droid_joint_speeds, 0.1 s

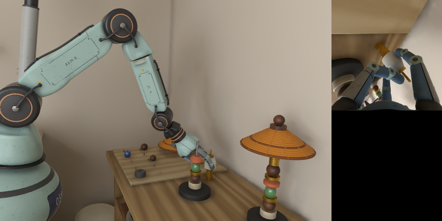R joints -12 38 113 33 -24 -20, 595 77 881, 68 -7 -73, 72 -6 69, 44, tips 0 28 102, 27 15 152, -27 14 152. Torso joints 286. Base. Camera 256 -797 1265, 19 96 -19, 98 -19 3

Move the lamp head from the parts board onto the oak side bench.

[0.00, 0.00, 0.00, 0.00, 0.00, 0.00, 0.69, 0.000, 0.000, 0.000, 0.118, 0.045, 0.004, -0.108, 0.037, 0.002, 0.000, 0.000, 0.000, 0.00]
